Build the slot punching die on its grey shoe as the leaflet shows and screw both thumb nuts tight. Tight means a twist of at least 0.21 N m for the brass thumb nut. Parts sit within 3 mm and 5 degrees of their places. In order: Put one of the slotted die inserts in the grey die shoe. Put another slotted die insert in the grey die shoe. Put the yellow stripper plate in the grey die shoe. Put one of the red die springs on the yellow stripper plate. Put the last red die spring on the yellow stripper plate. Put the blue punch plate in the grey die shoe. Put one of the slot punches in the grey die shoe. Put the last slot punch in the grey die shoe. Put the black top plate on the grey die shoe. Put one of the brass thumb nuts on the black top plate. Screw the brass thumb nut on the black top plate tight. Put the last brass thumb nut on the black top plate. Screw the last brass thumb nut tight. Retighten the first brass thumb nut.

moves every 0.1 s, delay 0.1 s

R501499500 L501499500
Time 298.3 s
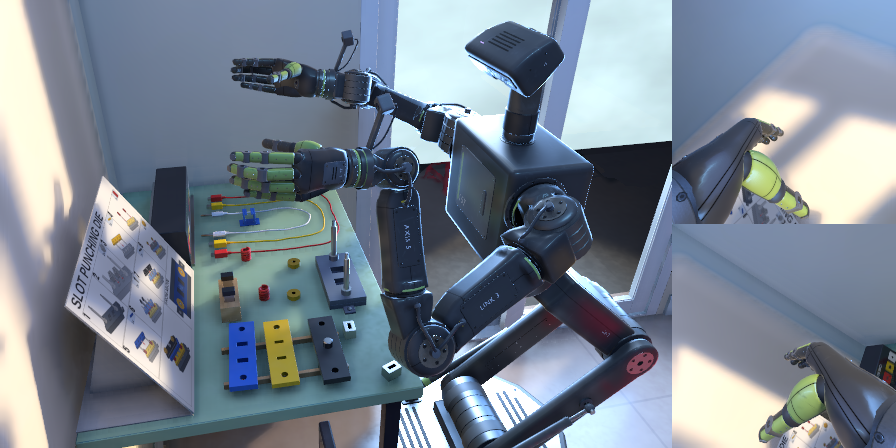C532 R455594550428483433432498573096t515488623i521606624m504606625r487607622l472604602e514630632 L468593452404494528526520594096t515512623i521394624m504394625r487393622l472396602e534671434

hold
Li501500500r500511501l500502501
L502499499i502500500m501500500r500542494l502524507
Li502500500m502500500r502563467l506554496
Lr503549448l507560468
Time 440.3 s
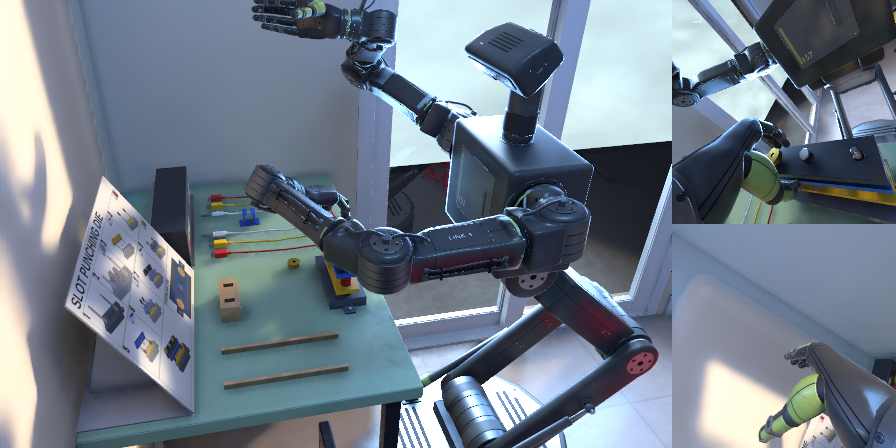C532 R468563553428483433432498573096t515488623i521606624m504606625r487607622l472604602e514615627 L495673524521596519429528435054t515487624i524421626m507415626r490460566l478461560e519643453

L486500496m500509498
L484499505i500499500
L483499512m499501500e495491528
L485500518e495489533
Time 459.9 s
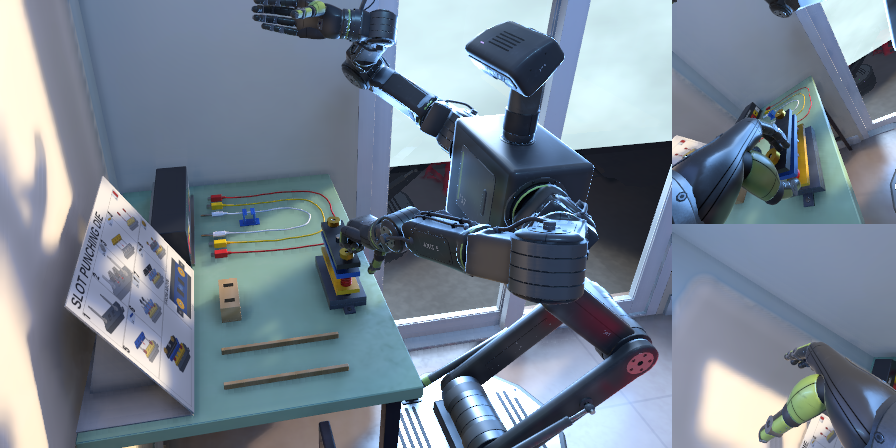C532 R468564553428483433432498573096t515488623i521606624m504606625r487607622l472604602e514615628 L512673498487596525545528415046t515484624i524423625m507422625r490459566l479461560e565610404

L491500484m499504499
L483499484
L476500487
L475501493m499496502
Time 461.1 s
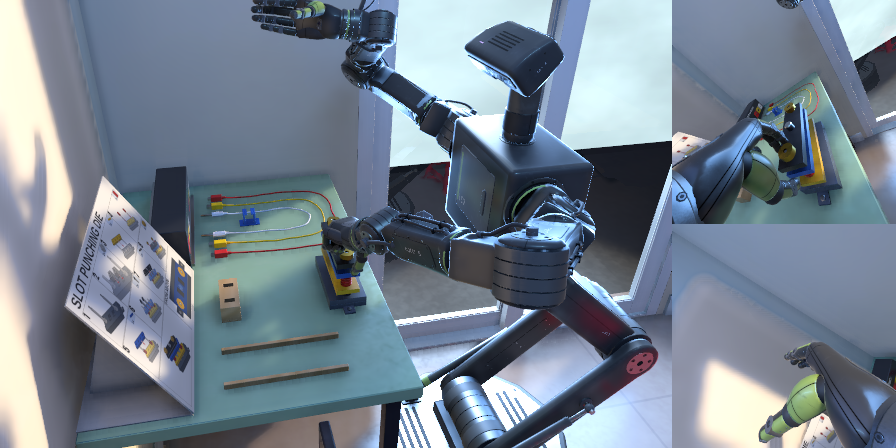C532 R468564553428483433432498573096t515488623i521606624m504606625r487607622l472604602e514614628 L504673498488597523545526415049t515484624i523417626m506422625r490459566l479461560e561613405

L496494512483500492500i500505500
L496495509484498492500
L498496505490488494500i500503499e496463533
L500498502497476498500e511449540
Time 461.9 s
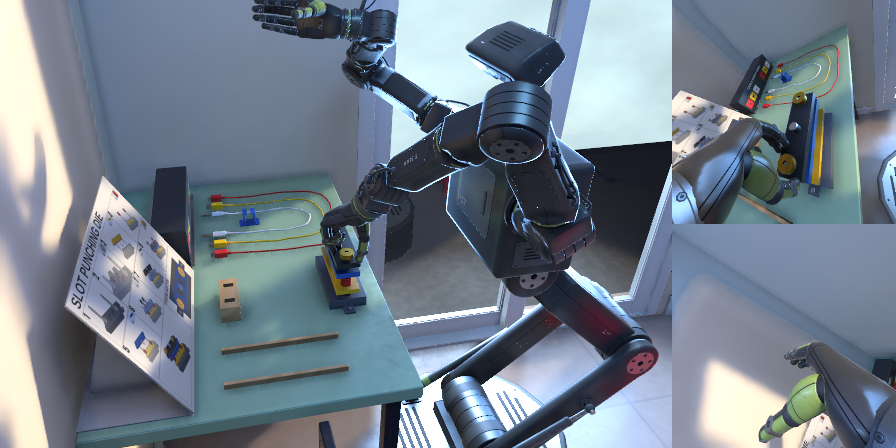C532 R468563553428483433432498573096t515488623i521606624m504606625r487607622l472604602e514614628 L503671502499600499578500438047t515484624i524423625m506422625r490459566l479461560e559577440

L501499499500483500500
L501499499501482500500
L499499499501475500500e489510487
L499499500500464500500e481513491
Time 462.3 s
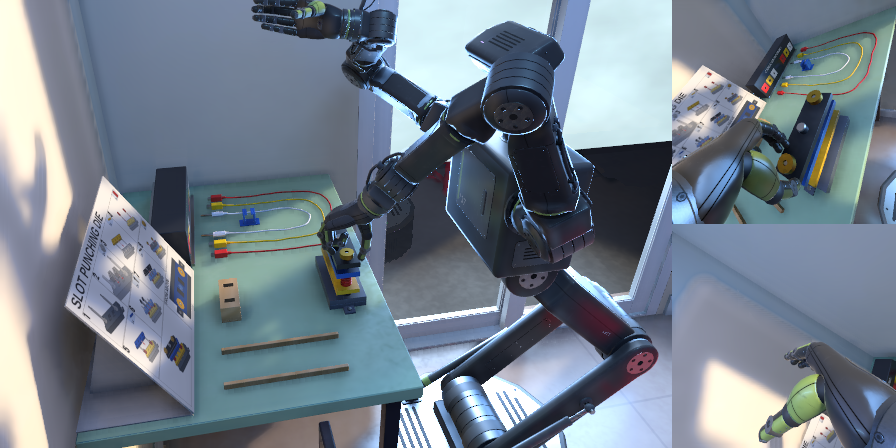C532 R468564553428483433432498573096t515488623i521606624m504606625r487607622l472604602e514614628 L503671502499600500592500461047t515484624i523423625m506422625r490459566l479461560e562570450

L500499500500456500500e475514502
L501499500500453501500e471515510
L501499500500453500500e468519515
L501499500500454500500e465524516
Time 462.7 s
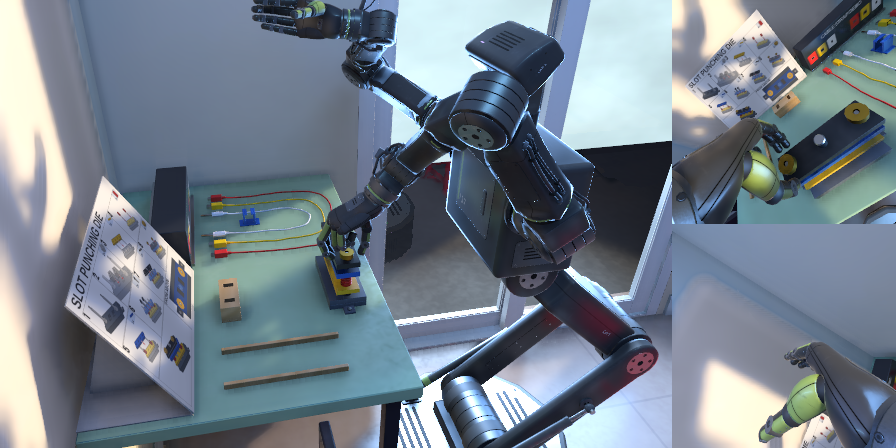C532 R468564553428483433432498573096t515488623i521606624m504606625r487607622l472604602e514614628 L502671502499600500597501524047t515484624i523423625m506422625r490459566l479461560e552576450

L501500499500453499500e469521522
L501500499500453499500
L502500500499464499500
L502500500499483500500
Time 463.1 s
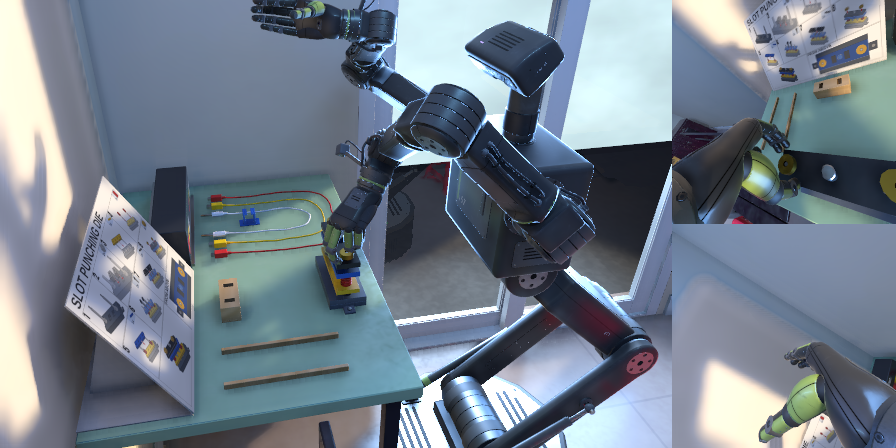C532 R467564553428483433432498573096t515488623i521606624m504606625r487607622l472604602e514614628 L502671502499600500560501580047t515484624i523423625m506422625r490459566l479461560e540584459

hold
hold
L501499499
Lt500495500i500505500m500505500
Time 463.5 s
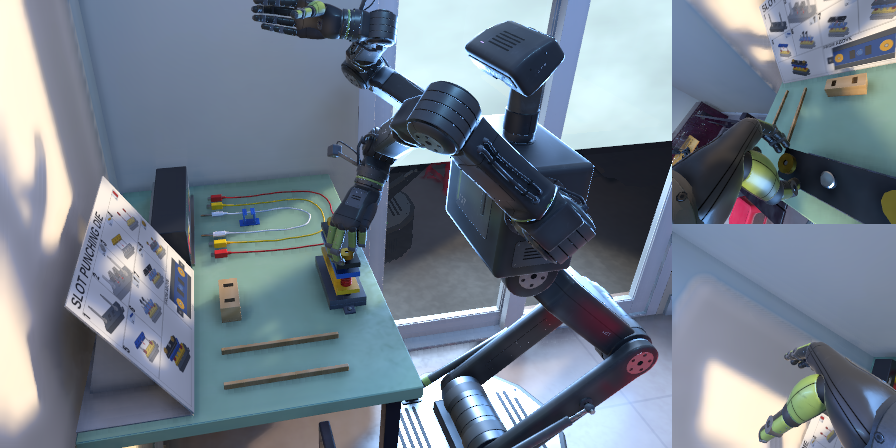C532 R468564553428483433432498573096t515488623i521606624m504606625r487607622l472604602e514614628 L502671502499600499553501585047t515484624i523423625m506422625r490459566l479461560e539584462

hold
Li500505500m500505500
L501499499500501500500t500496500i500505500m500505500
Li500505500m500505500
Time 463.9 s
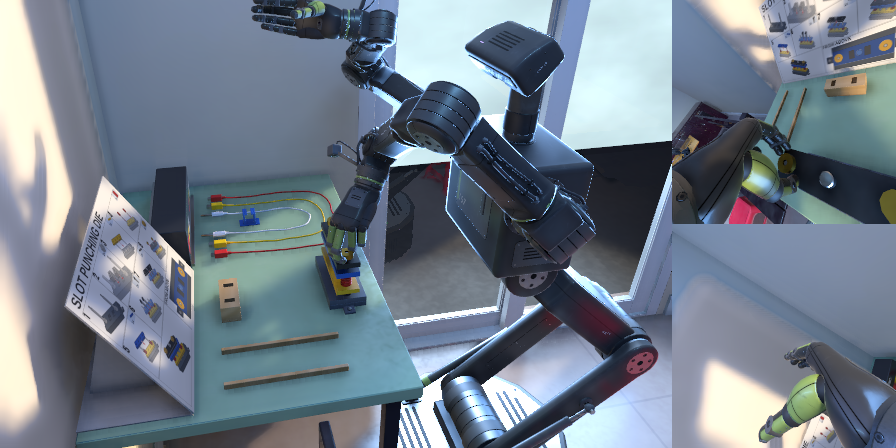C532 R468564553428483433432498573096t515488623i521606624m504606625r487607622l472604602e514614628 L502671502499600499554501584036t515479624i523428625m506428625r490459566l479461560e539584462

L501499499500501500500t500497500i500505500m500505500
L501499499500504500500t500496500i500505500m500505500
L502499500500508500500t500496500i500505500m500505500
L502499500501515500500t500496500i500506500m500499500
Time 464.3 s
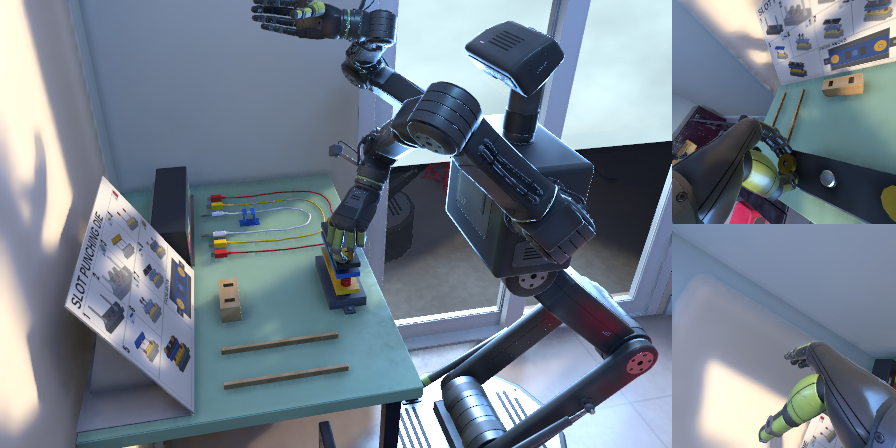C532 R468564553428483433432498573096t515488623i521606624m504606625r487607622l472604602e514614628 L502671502499600499558501582026t515475624i523435626m506433625r490459566l479461560e539584462

L502500500501524500500t500496500i500501500
L502500499500533500500t500496500
L502499499500542500500t501487496i499509497m500509497r500500499l500500499
L501499499500547500500t502472490i498518494m499516494r500500497l500500497e512508454
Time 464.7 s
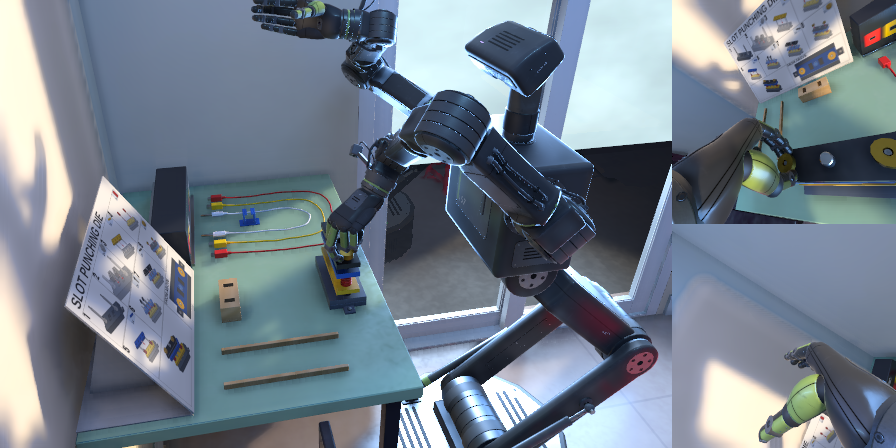C532 R468564553428483433432498573096t515488623i521606624m504606625r487607622l472604602e514614628 L503671502499600499585501553023t516472625i524436626m506432625r490459566l479461560e541584453

L501499498500549500500t503462482i496524491m499521491
L502499498500549500500i496521491r500500497l501500497e515518450
L502499498501548500500t503461481i496522491m499519491r500500497
L501498497501545500500l501500498
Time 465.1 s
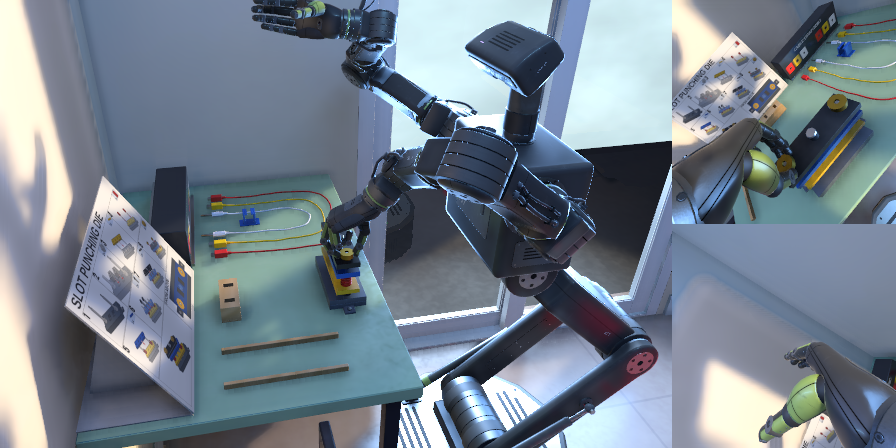C532 R468564553428483433432498573096t515488623i521606624m504606625r487607622l472604602e514614628 L503671502500600499598500483018t517470624i523439625m506435625r490459562l479460556e546590433

L500499497501540500500m499520491r500500497l500500498e511518472
L500499497500536500500
L499498498500534501500t500462482i500524490r500499497l500500498e499530478
L499498498501534500500e492548476
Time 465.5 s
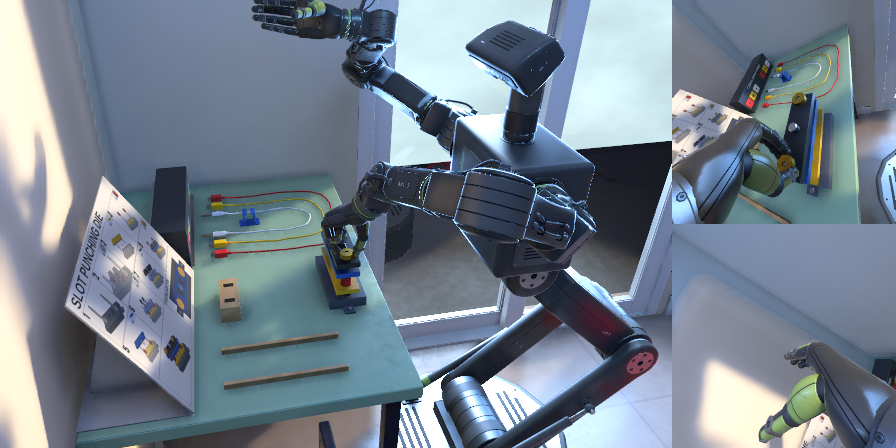C532 R468563553428483433432498573096t515488623i521606624m504606625r487607622l472604602e514614628 L503671502500600499572499431018t519470624i521438626m504436625r491460559l479460554e551598420

L499498497501535500500t499462481i496520491l500499498e487557481
L498498498501539500500t499462481i493506497m501520490r499499498e483556491
L497498498500543500500
L496498498500546500500i495512495r499499499l500499499
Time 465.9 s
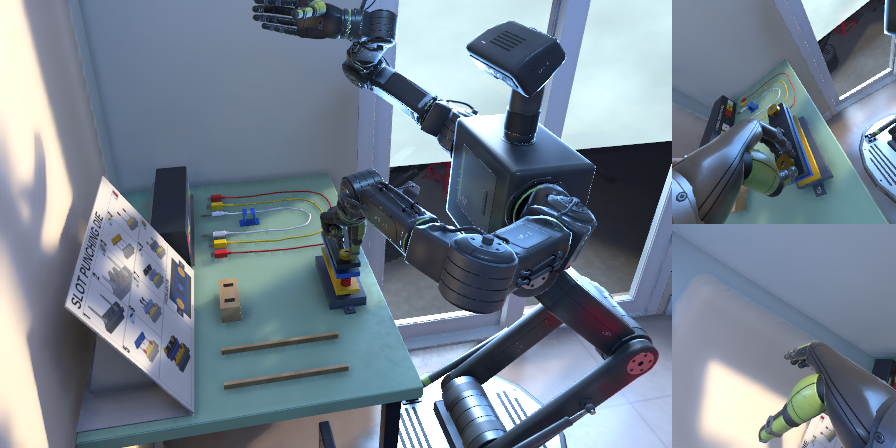C532 R468563553428483433432498573096t515488623i521606624m504606625r487607622l472604602e514614628 L504671502500600499525499403014t518468624i525444624m506434625r490458556l479459552e546620413

L495498499501547500500
L495498501501533499500t500464482m498524489r500499500
hold
L496498502500503500500
